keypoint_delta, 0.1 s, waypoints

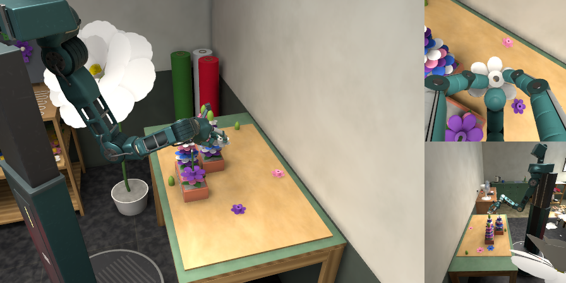R 17 732 1116, 62 68 39, 38 17 -91, 24, tips 0 -19 143, 18 10 157, 19 -11 99. Base. Camera 1731, -1 55 84, 100 1 0

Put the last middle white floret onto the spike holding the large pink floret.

R392482485527500461506495485t500501499i495498498m500500501 B499500500
